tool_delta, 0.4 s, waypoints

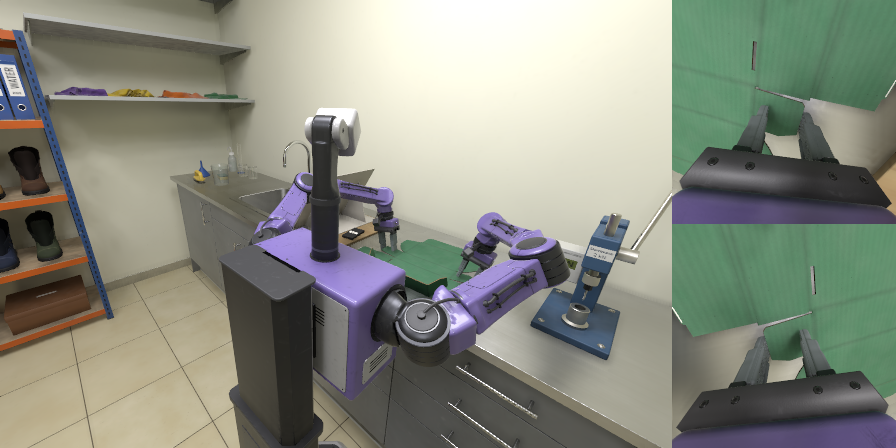R 471 558 907, -16 98 15, -71 -22 67, 43. L 232 558 1133, 16 98 -15, -71 22 67, 43. Base. Camera 579, 1 37 93, 100 -2 0

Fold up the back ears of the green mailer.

R501522468465499500499 L501478468536500500499
